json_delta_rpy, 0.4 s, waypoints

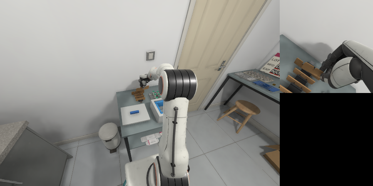R 764 -96 129, 14 2 -99, 99 9 14, 0, tips 21 56 176, 34 75 178, 9 76 178, -14 59 81, -31 59 73. Base. Camera 24 134 710, 73 -20 -65, -26 -97 0

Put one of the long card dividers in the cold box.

{"arm": {"position": {"x": -88.0, "y": -49.0, "z": 17.4}, "rotation": {"roll": 0.7, "pitch": -2.3, "yaw": 4.2}, "thumb": {"thumb_x": 1.3, "thumb_y": 11.2, "thumb_z": -3.6}, "index": {"index_x": -1.8, "index_y": -7.5, "index_z": -2.8}, "middle": {"middle_x": 0.3, "middle_y": -4.7, "middle_z": -2.3}, "ring": {"ring_x": 0.1, "ring_y": 1.6, "ring_z": -1.3}, "little": {"little_x": 0.2, "little_y": 0.7, "little_z": -1.4}}, "base": {"forward": -0.1, "left": 0.0, "turn_left": 0.0}}
